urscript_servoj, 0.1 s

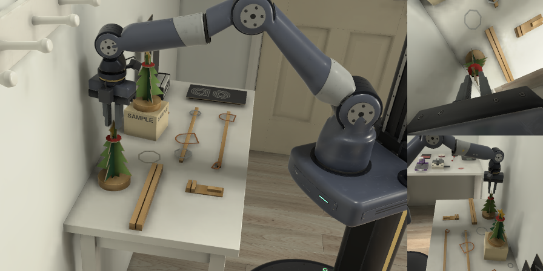R joints 27 58 45 -1 78 109, 606 -279 192, -1 -1 -100, -70 72 0, 19. Torso joints 543. Base. Camera 960 840 867, -42 -75 -52, -89 45 8
servoj([0.4672, 1.0086, 0.7812, -0.0137, 1.3566, 1.9045])
rq_move(211)
set_torso([0.543])
set_base([0.000, 0.000, 0.0000])

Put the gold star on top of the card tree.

servoj([0.4676, 1.0027, 0.7735, -0.0137, 1.3698, 1.9040])
